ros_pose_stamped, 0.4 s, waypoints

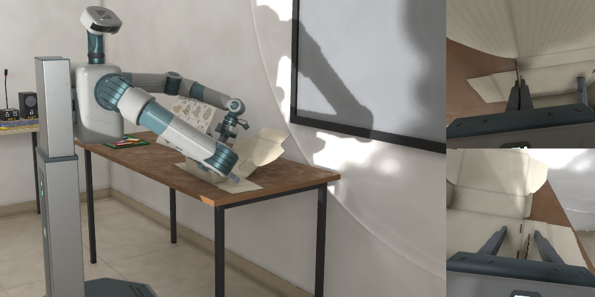R 574 -122 20, 79 6 -61, 7 -100 0, 76. L 608 117 46, -45 -3 -89, 6 -100 0, 2. Base. Camera -464 -2239 652, 42 88 -21, 90 -43 0
right_pose: {position: {x: 0.5737, y: -0.1223, z: 0.0196}, orientation: {x: -0.896, y: -0.030, z: -0.443, w: 0.016}}
right_gripper: {position: 0.0757}
left_pose: {position: {x: 0.6076, y: 0.1168, z: 0.0465}, orientation: {x: 0.973, y: 0.032, z: -0.229, w: 0.006}}
left_gripper: {position: 0.0020}
base: {forward: 0.0000, left: 0.0000, turn_left: 0.000}

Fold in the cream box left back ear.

right_pose: {position: {x: 0.5721, y: -0.1225, z: 0.0120}, orientation: {x: -0.898, y: -0.031, z: -0.438, w: 0.015}}
left_pose: {position: {x: 0.5932, y: 0.1173, z: 0.0380}, orientation: {x: 0.997, y: 0.033, z: -0.064, w: 0.000}}
left_gripper: {position: 0.0003}
base: {forward: -0.0001, left: 0.0001, turn_left: 0.000}
